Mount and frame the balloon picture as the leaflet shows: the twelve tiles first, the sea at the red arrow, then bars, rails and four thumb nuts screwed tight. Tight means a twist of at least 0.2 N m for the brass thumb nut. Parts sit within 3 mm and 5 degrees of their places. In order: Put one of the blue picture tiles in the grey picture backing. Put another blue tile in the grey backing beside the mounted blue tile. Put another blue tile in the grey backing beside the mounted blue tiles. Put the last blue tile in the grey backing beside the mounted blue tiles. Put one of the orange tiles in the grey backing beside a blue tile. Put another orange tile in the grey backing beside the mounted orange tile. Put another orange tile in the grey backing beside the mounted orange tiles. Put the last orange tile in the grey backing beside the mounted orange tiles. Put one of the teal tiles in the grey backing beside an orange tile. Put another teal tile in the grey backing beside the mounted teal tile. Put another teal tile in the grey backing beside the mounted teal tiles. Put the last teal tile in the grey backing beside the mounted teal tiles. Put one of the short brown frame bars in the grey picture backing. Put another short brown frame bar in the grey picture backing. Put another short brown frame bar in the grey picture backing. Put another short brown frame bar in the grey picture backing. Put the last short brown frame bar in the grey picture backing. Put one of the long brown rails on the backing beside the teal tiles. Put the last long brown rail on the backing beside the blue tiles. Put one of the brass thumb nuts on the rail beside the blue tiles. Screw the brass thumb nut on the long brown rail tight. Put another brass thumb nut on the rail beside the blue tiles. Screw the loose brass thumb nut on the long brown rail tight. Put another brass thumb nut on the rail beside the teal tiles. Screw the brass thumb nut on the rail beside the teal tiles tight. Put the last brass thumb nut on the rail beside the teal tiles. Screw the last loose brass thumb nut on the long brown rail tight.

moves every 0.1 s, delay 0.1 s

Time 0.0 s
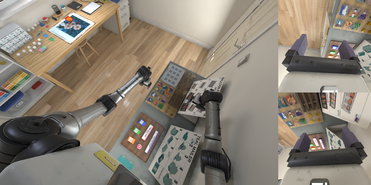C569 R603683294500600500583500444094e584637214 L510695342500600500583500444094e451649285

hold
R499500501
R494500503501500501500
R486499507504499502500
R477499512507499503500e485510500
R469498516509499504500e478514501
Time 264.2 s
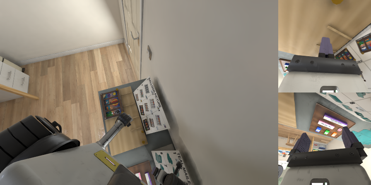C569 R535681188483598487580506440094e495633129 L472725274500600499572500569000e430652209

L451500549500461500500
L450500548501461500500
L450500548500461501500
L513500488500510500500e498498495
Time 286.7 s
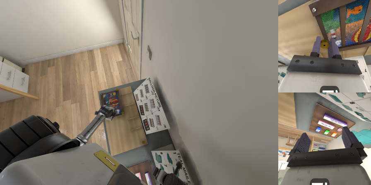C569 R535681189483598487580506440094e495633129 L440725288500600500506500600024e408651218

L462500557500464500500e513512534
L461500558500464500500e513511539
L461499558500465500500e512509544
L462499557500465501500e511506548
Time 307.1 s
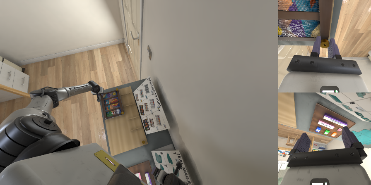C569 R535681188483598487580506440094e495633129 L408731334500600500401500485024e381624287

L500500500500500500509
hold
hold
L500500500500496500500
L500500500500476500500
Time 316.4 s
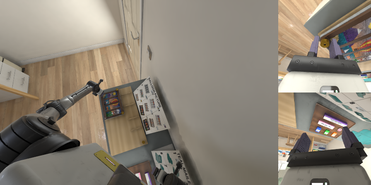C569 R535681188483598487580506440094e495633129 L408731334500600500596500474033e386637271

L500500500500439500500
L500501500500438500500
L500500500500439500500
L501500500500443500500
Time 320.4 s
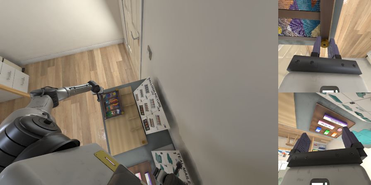C569 R535681188483598487580506440094e495633129 L408731334500600500402500482023e381624288

L500500500500501500510
hold
hold
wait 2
L500500500500496500500
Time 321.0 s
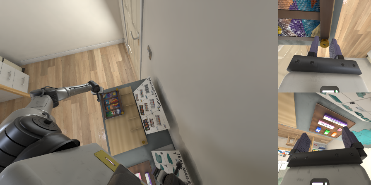C569 R535681189483598487580506440094e495633129 L408731334500600500401500483033e381624288

L500499500500478500500
L500499500500458500500
L500500500500447500500
L500500500500449500500
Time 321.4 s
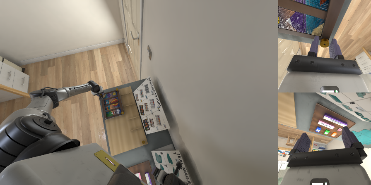C569 R535681188483598487580506440094e495633129 L408731334500600500415500447033e381625285

L500500500500467500500
L500500500500487500500
hold
hold
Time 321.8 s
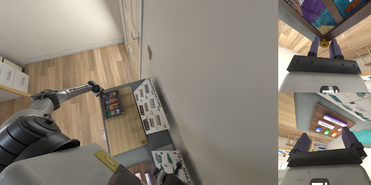C569 R535681188483598487580506440094e495633129 L408731334500600500443500418033e381626284

L500500500500500501467
hold
hold
hold
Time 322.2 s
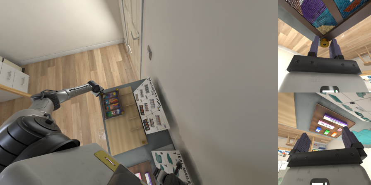C569 R535681189483598487580506440094e495633129 L408731334500600500443500418030e381626284

hold
hold
L500500500500502500500
L500500500500510500500
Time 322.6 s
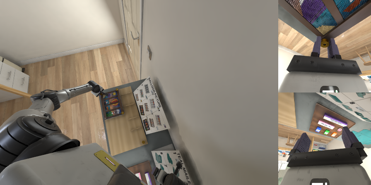C569 R535681189483598487580506440094e495633129 L408731334500600500442500418023e381626284

L500500500500519499500
L500500500500525500500
L500500500500525500500
L500500500500516500500
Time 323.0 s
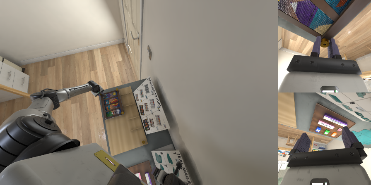C569 R535681189483598487580506440094e495633129 L408731334500600500422500438025e381625286

L500500500500507500500
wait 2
L500500500500501500514
L500500500500501500513
hold
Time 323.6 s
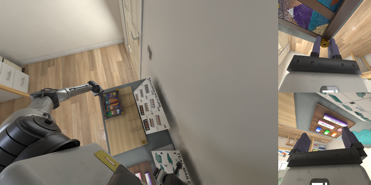C569 R535681189483598487580506440094e495633129 L408731334500600500418500443024e381625286

hold
L500500500500500500500
hold
L501493499
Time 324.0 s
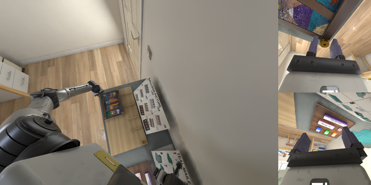C569 R535681189483598487580506440094e495633129 L408731334500600500418500443037e381625286

L502481498500499500500
L511476488500493500500
L526480472500484500500
L541489457500477499500e492505482
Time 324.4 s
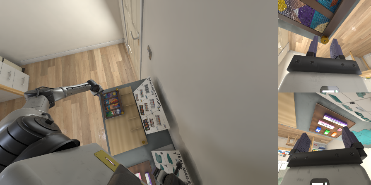C569 R535681189483598487580506440094e495633129 L411724331500600500422500438037e375620285

L547496451500474500500e499516476
L548500450500473500500e506523472
L548501451500473500500e510527470
L548501450500473499500e514529467
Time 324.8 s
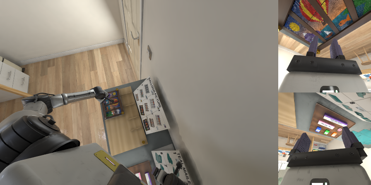C569 R535681189483598487580506440094e495632129 L430722312500600501449500414037e376628274

L548500450500472499500e518532463
L547500451499473500500e523532460
L547501451499473500500e527531458
L548501451500473500500
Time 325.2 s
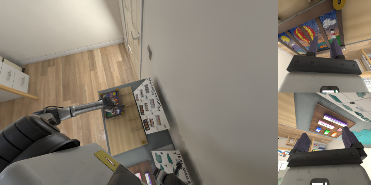C569 R535681188483598487580506440094e495633129 L450722292500600500486500401037e385641258

L547500450500473500500
L548500451500473500500
L547500451500473500500
L548500451500473500500
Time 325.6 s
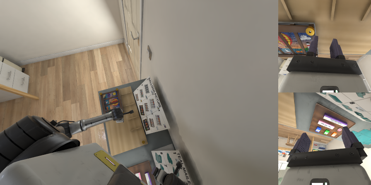C569 R535681189483598487580506440094e495633129 L469722272500600500524500403037e401651239

L547500450500473500500
L547500450500473500500
L547500451500473500500
L547500451500473500500
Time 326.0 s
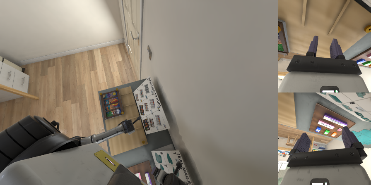C569 R535681188483598487580506440094e495633129 L489722252500600500559500419037e420654218

L547501452500473500500
L543505455500476500500e542493469
L537512462500480500500e530499493
L524518475501486500500e518504509
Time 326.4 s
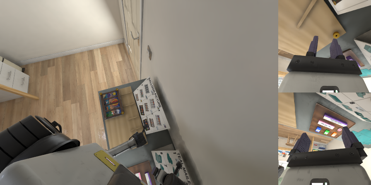C569 R535681188483598487580506440094e495633129 L508724233500600500584500446037e437651206

L510521489500493500500e510505512
L502518497
hold
L500502501
